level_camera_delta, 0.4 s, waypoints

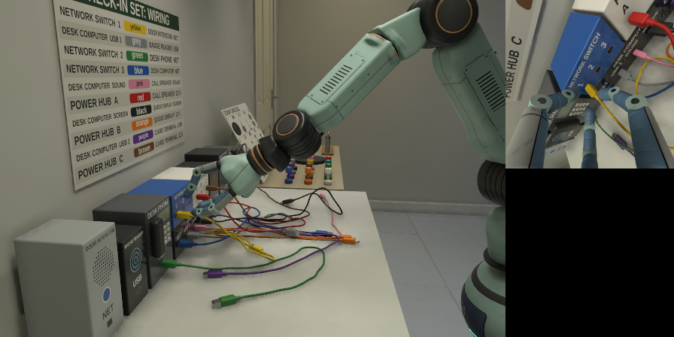R -118 257 815, -81 57 15, 56 82 -11, 32, tips 0 -26 148, 20 12 147, -20 12 147. Base. Camera 381, 0 22 98, 100 1 0

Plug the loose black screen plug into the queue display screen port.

R506501509500499500501t500501499i502501500m498501500 B500500500
